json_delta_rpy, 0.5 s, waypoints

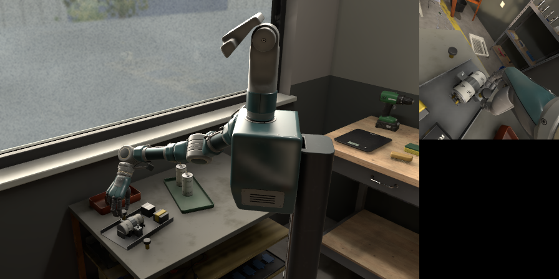R 576 -331 899, -1 -1 -100, 20 98 -1, 35, tips 15 22 124, 24 72 126, 7 72 125, -10 40 66, -21 39 60. Base. Camera 31 973 1800, 14 -91 -39, -99 -16 1

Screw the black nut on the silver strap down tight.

{"arm": {"position": {"x": -2.0, "y": 0.4, "z": 0.4}, "rotation": {"roll": 0.0, "pitch": 0.1, "yaw": -4.5}, "grip": 0.20, "thumb": {"thumb_x": 0.0, "thumb_y": 10.0, "thumb_z": 0.0}, "index": {"index_x": 0.0, "index_y": -11.0, "index_z": 0.0}, "middle": {"middle_x": 0.0, "middle_y": -9.0, "middle_z": 0.0}, "ring": {"ring_x": 0.0, "ring_y": 0.1, "ring_z": 0.0}, "little": {"little_x": 0.2, "little_y": -0.1, "little_z": 0.0}}, "base": {"forward": -0.1, "left": -0.2, "turn_left": 0.0}}
